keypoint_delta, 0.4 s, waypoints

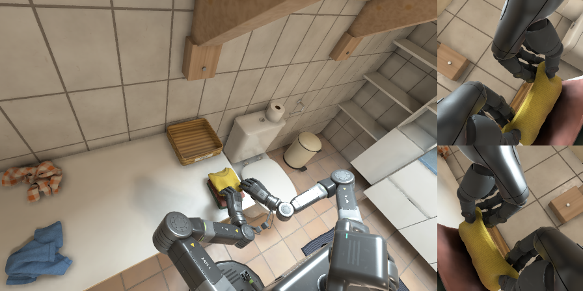R 336 903 494, -35 70 62, -74 -61 28, 4, tips 17 40 123, 22 60 126, 4 58 125, -12 52 121, -27 54 109. L 251 903 445, -35 70 62, -13 61 -78, 4, tips 16 -40 123, 21 -59 126, 4 -58 125, -12 -52 122, -28 -54 110. Base. Camera 994, 18 76 62, 97 -23 0

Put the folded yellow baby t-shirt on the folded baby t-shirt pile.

R506520491493491506500496503t499509497i499491497m500497499r500501500l500500500 L504520491498492508497497500t501491497i500508497m500505498r500500500l500500500 B500500500
